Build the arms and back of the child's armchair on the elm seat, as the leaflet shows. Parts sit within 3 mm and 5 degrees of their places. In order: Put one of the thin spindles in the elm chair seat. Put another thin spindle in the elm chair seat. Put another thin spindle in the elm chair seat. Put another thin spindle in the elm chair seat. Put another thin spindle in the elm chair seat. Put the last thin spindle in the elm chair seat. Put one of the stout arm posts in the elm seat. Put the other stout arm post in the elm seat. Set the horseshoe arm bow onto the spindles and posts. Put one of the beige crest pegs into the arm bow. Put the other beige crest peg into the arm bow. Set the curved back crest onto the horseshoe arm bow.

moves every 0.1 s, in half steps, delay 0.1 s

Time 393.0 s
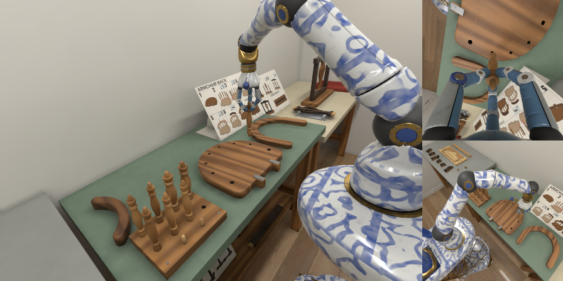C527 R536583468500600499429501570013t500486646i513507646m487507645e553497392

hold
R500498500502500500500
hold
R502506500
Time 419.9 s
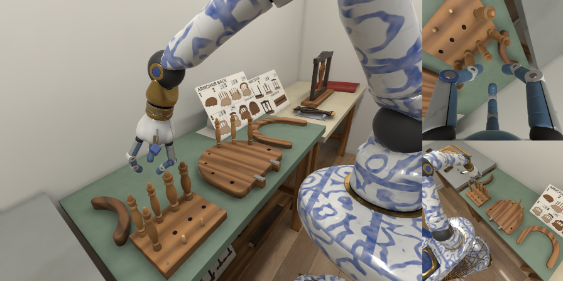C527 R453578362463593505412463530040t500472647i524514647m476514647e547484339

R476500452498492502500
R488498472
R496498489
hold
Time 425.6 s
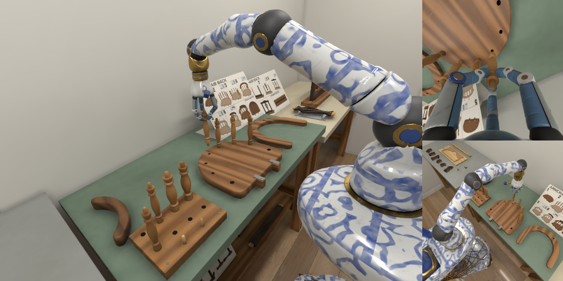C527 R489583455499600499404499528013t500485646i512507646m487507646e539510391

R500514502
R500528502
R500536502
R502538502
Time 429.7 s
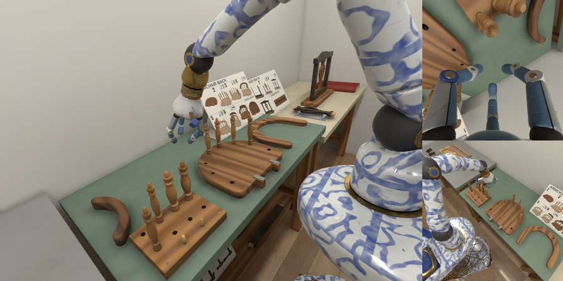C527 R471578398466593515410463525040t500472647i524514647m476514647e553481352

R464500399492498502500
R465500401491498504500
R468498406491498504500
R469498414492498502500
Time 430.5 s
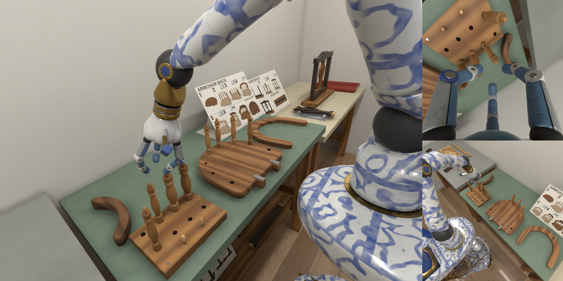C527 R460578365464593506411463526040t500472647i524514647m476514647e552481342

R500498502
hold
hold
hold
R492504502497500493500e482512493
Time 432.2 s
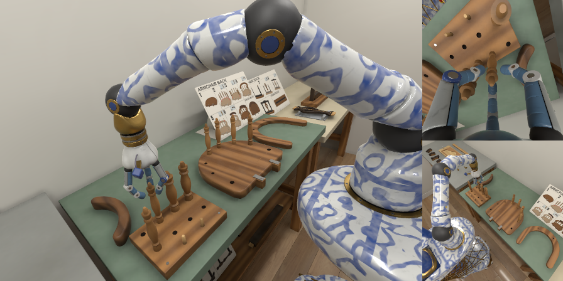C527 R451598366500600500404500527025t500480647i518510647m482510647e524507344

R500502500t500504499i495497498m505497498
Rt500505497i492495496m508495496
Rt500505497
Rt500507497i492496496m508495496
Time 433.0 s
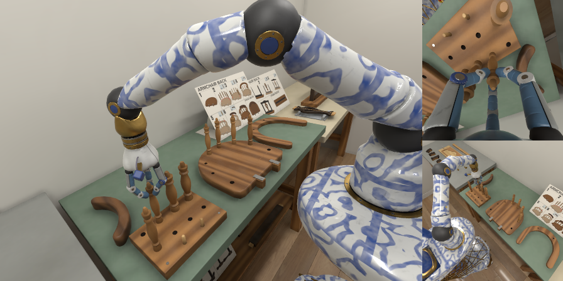C527 R451599366500600500404500527013t500486646i513507646m487508646e524507344

R500486500t500510495i486493493m513492493
R500474500
R500458500
R500446502
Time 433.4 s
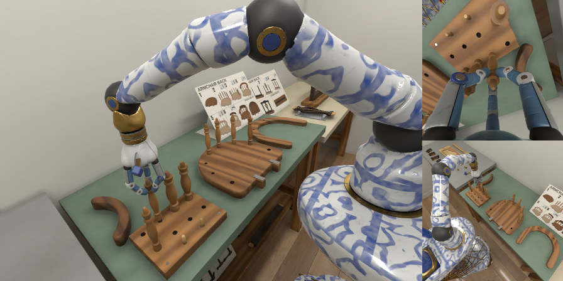C527 R451593366499600500404499527012t500487646i513507647m488508647e526505344

R499434515
R496430533
R492454563
R490480587
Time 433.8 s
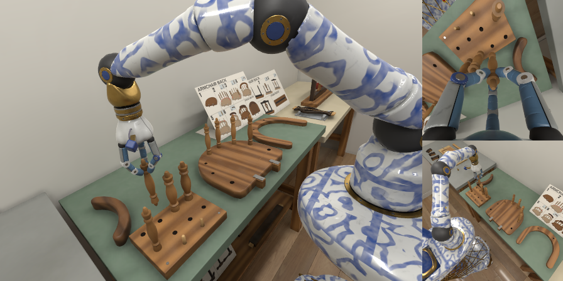C527 R450581371499600500404499526012t500487646i513507647m488508647e528503347

R502496597
R517498599t500510495m513491492
R536500593
R549500586e518482529
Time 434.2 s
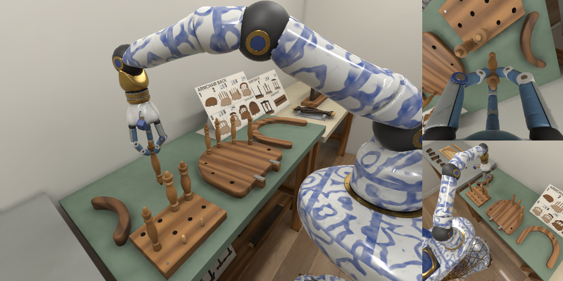C527 R453579395500600500404500526012t500487646i513507647m488508646e526507361

R558498578e523476524
R564498577500498500500e528476527
R565500575e526478530
R565500575500500500500e524482530
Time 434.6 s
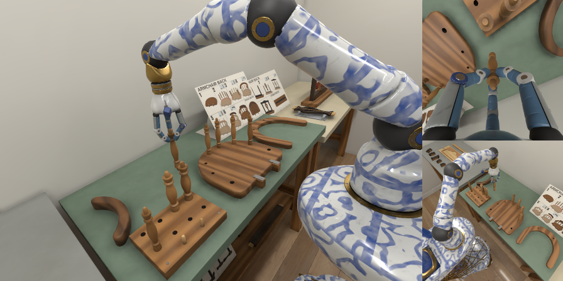C527 R466579413499600499403499526012t500487646i513507647m488508646e532501367

R565500575
R563500575
R558506570
R553514563
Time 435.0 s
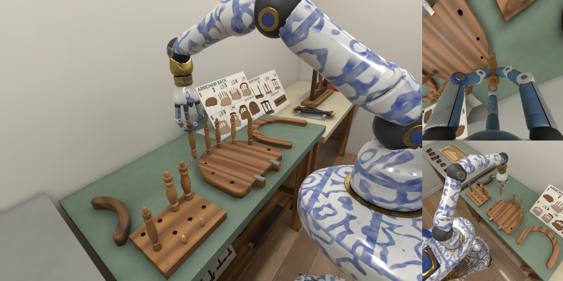C527 R478580428499600499403499526012t500487646i513507647m488508646e536499372

R539514545
R524512528
R511506512
hold
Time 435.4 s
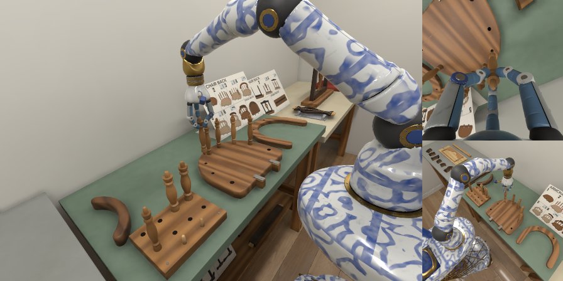C527 R486583437499600499403499526012t500487646i513507647m488508646e539500378

hold
hold
hold
R502514500
R502530500
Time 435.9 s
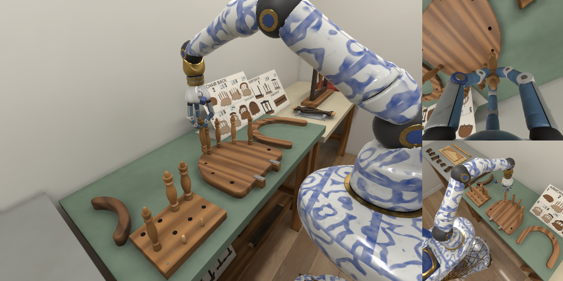C527 R486583437499600500403499526012t500487646i513507647m488508646e539500378

R500536500498500502500
R500536500
R502532500
R500526500
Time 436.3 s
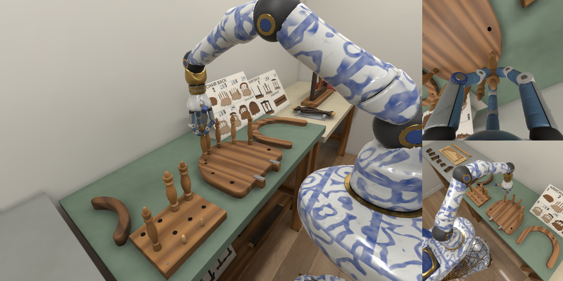C527 R486591437498600499403499526012t500487646i513507647m488508646e537501379

R500520500
R500520500
R500520500
R502516500
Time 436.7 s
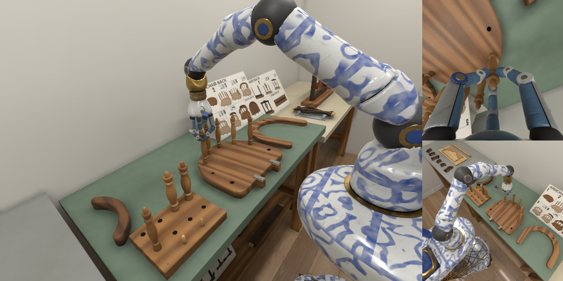C527 R486596437498600499403499526012t500487646i513507647m488508646e536503380

R502510500
hold
hold
Rt500508496i489494494m509493494
Rt500503499i496498498m503497498
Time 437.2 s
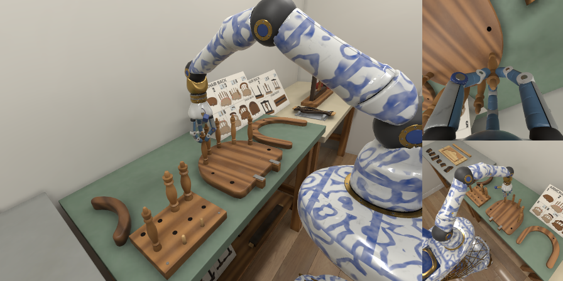C527 R486598437498600499403498526014t500486646i514508647m487508646e536504380

Rt500499500i501500500m499500500
Rt500499500i501501500m499501500
Rt500498500i502501500m499501500
Rt500497500i502501500m498501500
Rt500494500i505503500m495503500
Rt500490500i508504500m492504500
Rt500493500i506504500
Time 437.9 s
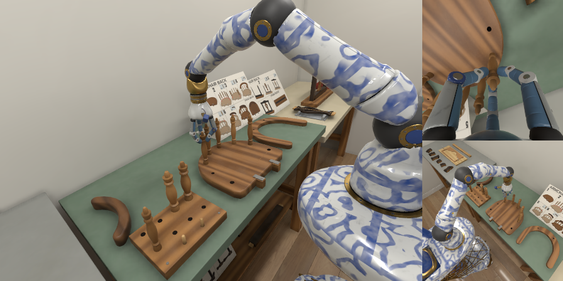C527 R486598437498600499403499526021t500482646i516509647m484510646e536504380

Ri503502500m497502500
R500496500t500498500i502501500m498501500
R500480500t500497500i502501500m497501500
R500460500
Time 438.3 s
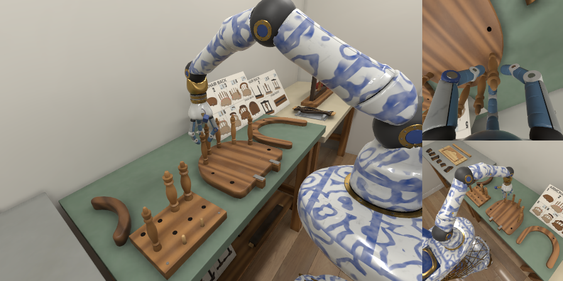C527 R486598437498600499403499526034t500475646i522513647m478513646e536504380

R500438498m498501500e510480486
R498424492503500504500e514470477
R491428465508500511500
R485444434516500519500
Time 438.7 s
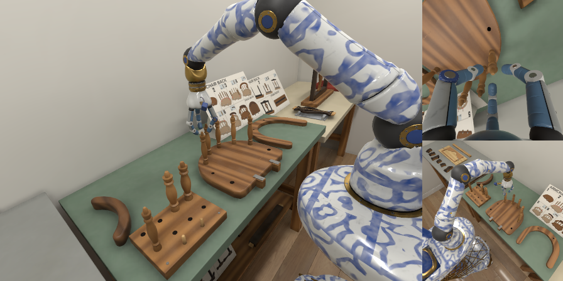C527 R485583435496600501403496526039t500472646i524514647m476514646e541495374

R481470414519500527500
R479490404518500529500
R477498401513500526500
R476500397508498521500
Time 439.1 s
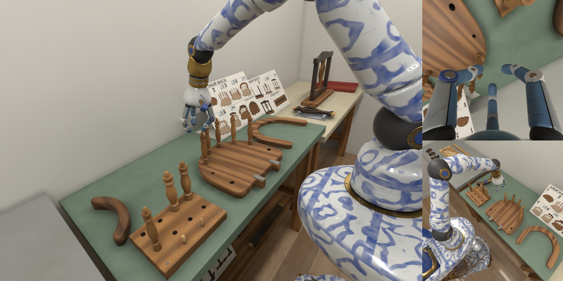C527 R481578416475596514407473524039t500472646i524514647m476514646e553481358

R473500393501498514500
R472500395495498507500
R472500397493498503500
R472500397490498502500
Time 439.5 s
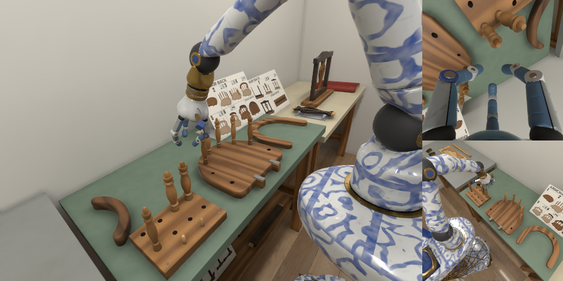C527 R475578392466593514410464522039t500472646i524514647m476514646e558478349

R472500395490498502500
R472500397490496502500
R472500395490496502500
R472498397490498502500e493504465
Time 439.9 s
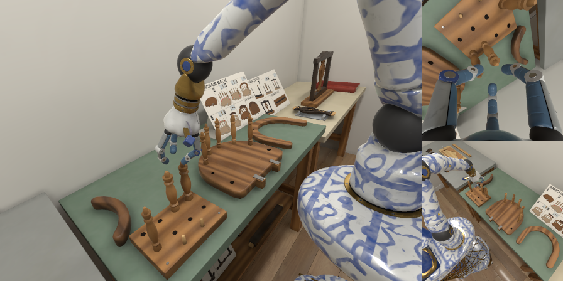C527 R470578372465593508410464523039t500472646i524514647m476514646e558478345

R473498401492498502500
R474500409492498502500
R481500434494498501500
R490500457496498501500
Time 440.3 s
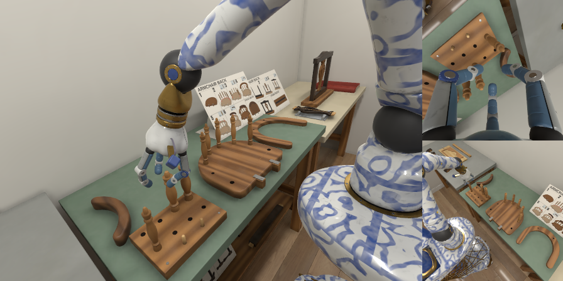C527 R463578347464593501410465524039t500472646i524514647m476514646e556479336

R496500478
hold
hold
hold
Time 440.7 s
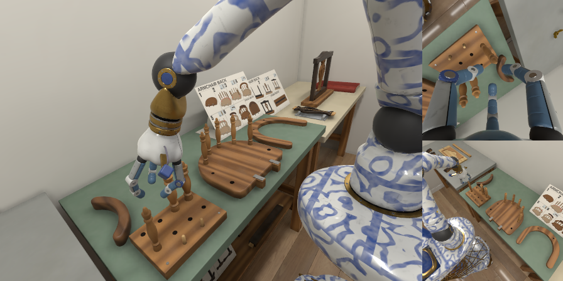C527 R463578343464593500410465524039t500472646i524514647m476514646e556480336

R490506500498500490500
R480516500498500480500
R472524501500500469500
R469526500501500465500
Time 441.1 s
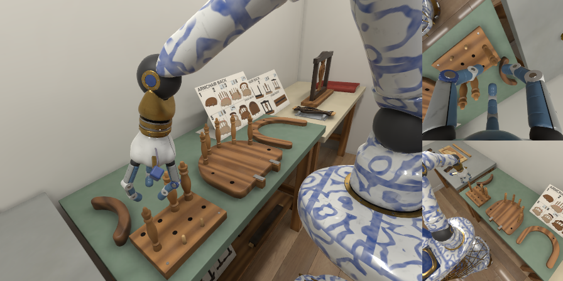C527 R459581343477597499405478524039t500472646i524514647m476514646e547485334

R467536500499500465500
R471548499498500470500
R484558501499500482500
R496558501501500494500t500503500i497499500m502499500
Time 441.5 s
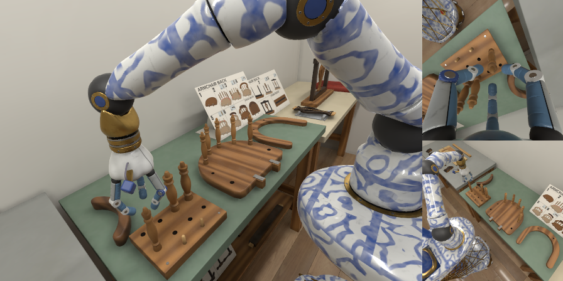C527 R454590343498600500403499524039t500472646i524514647m476514646e533498334

R500544500t500508500i492496500m507496500
R500530500t500512500i489494500m510494500
R500516500t500512500i489494500m510494500
Rt500505500i495497500
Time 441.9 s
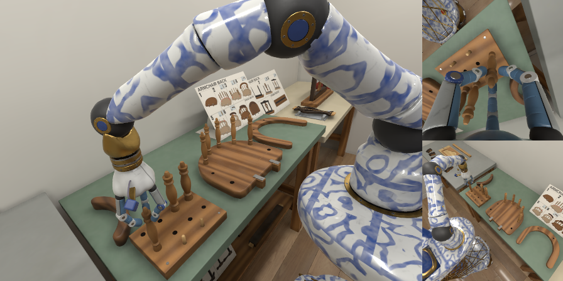C527 R454599343500600500403500524018t500484647i514509647m484509647e528503334

Rt500502500m505498500
Rt500504498i494496497m505497497
Rt500506497i491495495m507496496
hold
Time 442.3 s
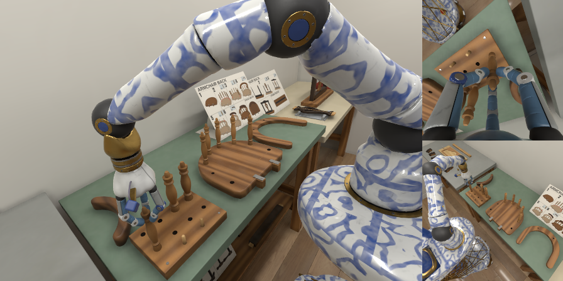C527 R454599343499600500403500524014t500485647i513507647m486508647e528503334

hold
R500486500t500506497i492496496m507496496
R500470500t500507497i491495495m508495495
R500454500i490495495m509495495
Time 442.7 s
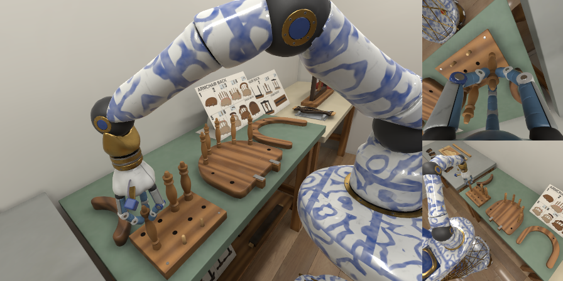C527 R454596343499600500403499524014t500486646i512507647m486508646e529502334

R503444504
R511434514
R522430530500502500500
R541452553500506500500t500508496i489494494m510494495
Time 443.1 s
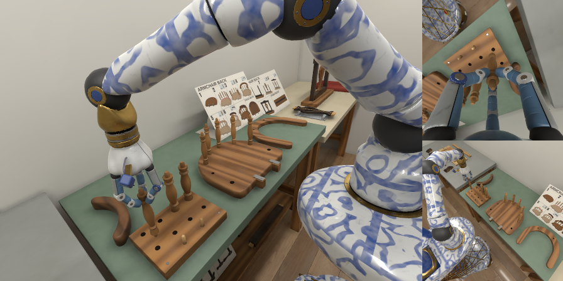C527 R456584345499600500403499524013t500486646i512507646m486508646e533498335

R557480575500508498500t500509496i488494493m511493494e537464521
R563494582500506498500t500510495i487493492m512493493e535468524
R561498582500506500500e534470526
R563500584500508500500i487493493
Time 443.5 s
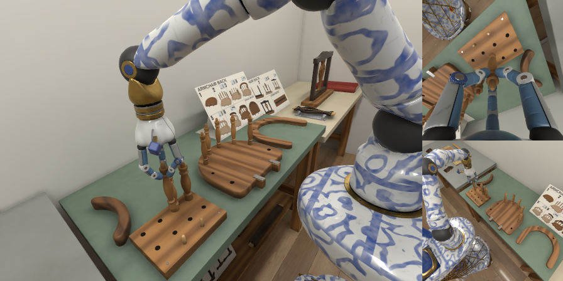C527 R469579364498600500405499530013t500486646i512507646m486507646e543487342

R563500582500508498500
R561500582500506498500
R557500583500506498500
R552498588500506500500
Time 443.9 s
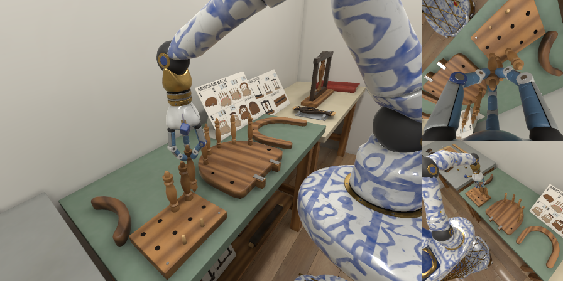C527 R482579383499600499406499535013t500486646i512507646m486508646e549483349

R546498591502508500500
R539500596502508498500
R529502596500506498500
R520508592500506500500
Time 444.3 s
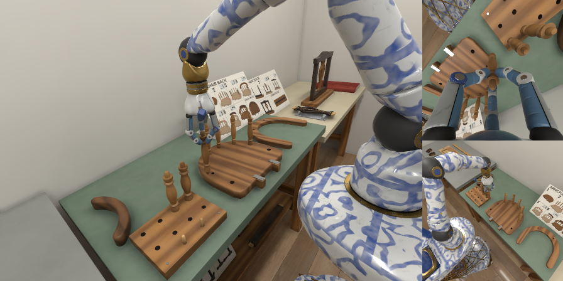C527 R490579401499600499408500539013t500486646i512507646m487508646e550483355

R514514583500506500500e476524535
R509514559502504500500
R505512538502504502500
R503506518
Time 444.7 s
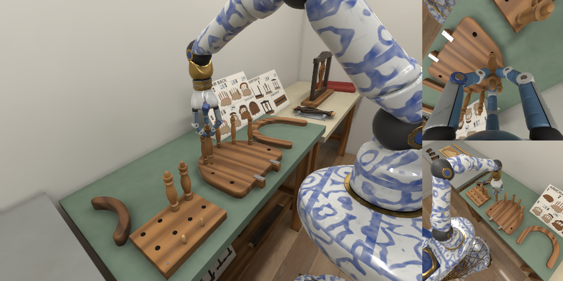C527 R493582418499600499410499543013t500486646i512507646m487508646e545488364

hold
hold
hold
hold
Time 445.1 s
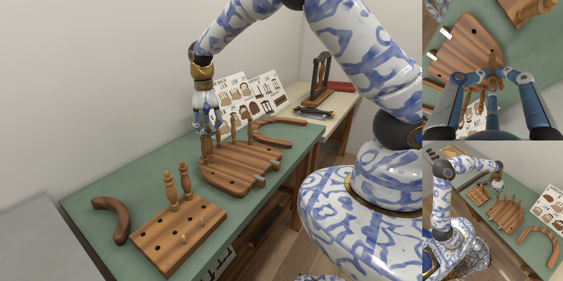C527 R493583419499600499410499544013t500486646i512507646m487508646e545488364

hold
R500514500
R500530500
R498538500500500498500
R498538498
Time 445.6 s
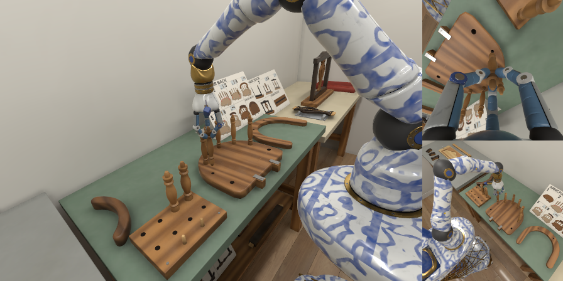C527 R493587419499600499410499543013t500486646i512507646m487508646e543490365

R500532500
R502524500
R502522500
R500520500m511492493
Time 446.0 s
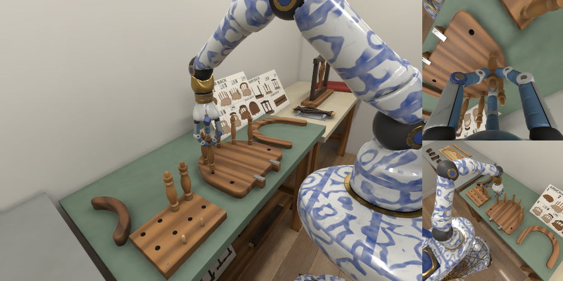C527 R493594419500600499410500544013t500486646i512507646m487508646e541492366

R500518500
R500516500
R500510500
hold
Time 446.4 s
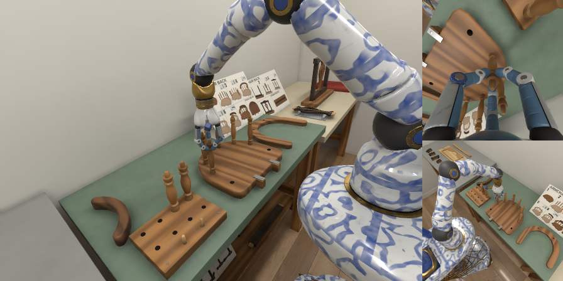C527 R493598419500600499410500543012t500486646i512507646m486507646e540494367

hold
Rt500505498i494497497m506496497
Rt500499500i499500500m501500500
Ri501500500m499500500
Rt500498500i501501500m499501500
Rt500498500i502501500m498501500
Rt500497500i503502500m498501500
Rt500492500i508505500m493505500
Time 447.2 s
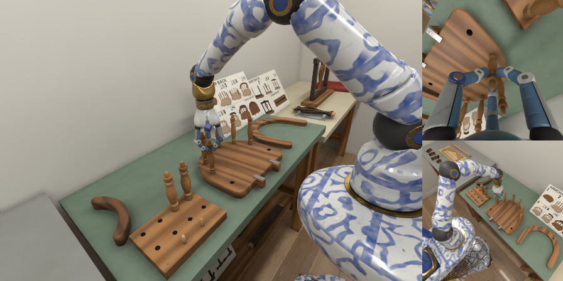C527 R493598419499600499410500543017t500484646i513508646m484508646e540494367

Rm492505500
Ri505503500m495503500
Rm499501500
R500492500t500496500i504502500m498501500
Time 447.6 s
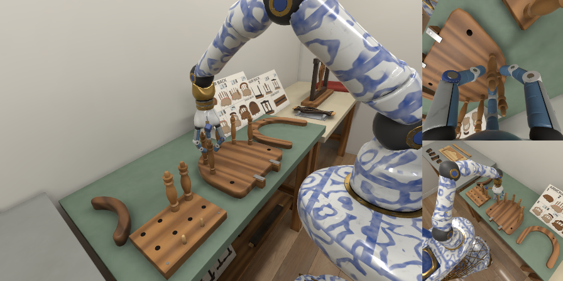C527 R493598419500600499410500544033t500476646i521512646m477512646e540494367

R500476500
R500454500
R500434500
R495428487501504506500t500496500i504502500m496503500
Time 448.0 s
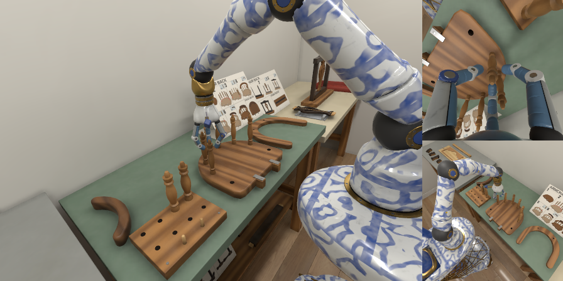C527 R493591419499600499410500543039t500472646i524514646m476513646e543490365

R488432468504512511500
R482450450507518517500
R476474439510522520500
R473492432508524523500e535472448
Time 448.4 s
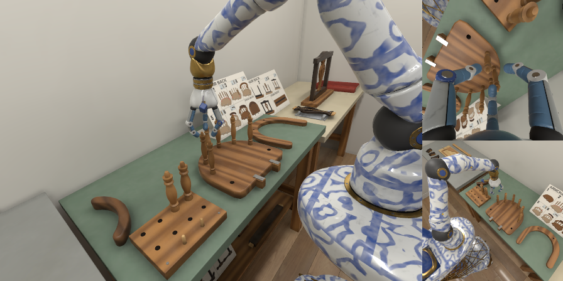C527 R489578410489599504416488552047t500469646i528516646m472516646e553482357

R470500430505524524500
R470500428500524522500
R470500428498524521500
R473500436497522517500
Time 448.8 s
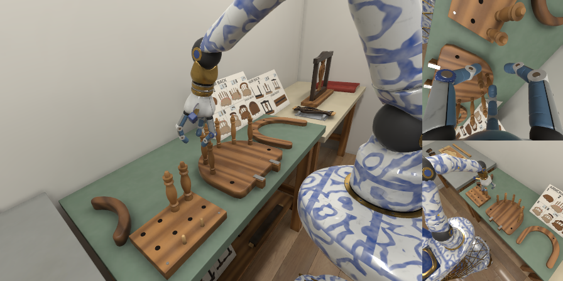C527 R483578397475596510428475565048t500468646i528516646m472516646e558478350

R481500453496516513500
R491500475498508509500
hold
R500498498
